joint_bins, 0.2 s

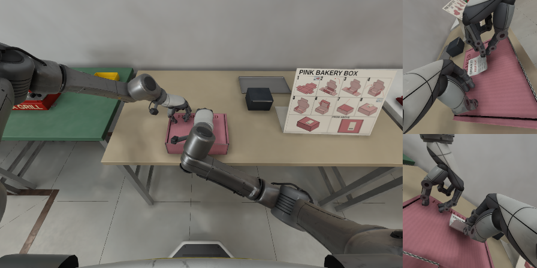R joints 28 11 -57 104 -30 -88 69, 608 -3 128, 42 -7 -91, 90 -11 42, 0, tips 17 43 133, 25 54 136, 7 57 134, -11 46 60. L joints 82 47 -113 79 -34 18 118, 664 96 100, 2 -1 -100, -41 91 -2, 27, tips 15 -29 134, 26 -72 135, 6 -72 135, -11 -43 71. Torso joints 768. Base. Head 0 52. Camera 131 1 680, 61 0 -79, 0 -100 0

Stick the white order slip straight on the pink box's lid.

128 126 129 128 130 124 126 0 128 128 128 128 128 128 128 128 128 128 128 128 135 130 125 133 128 128 133 67 128 128 129 128 128 128 128 128 128 128 128 128 128 128 128 128 128 128
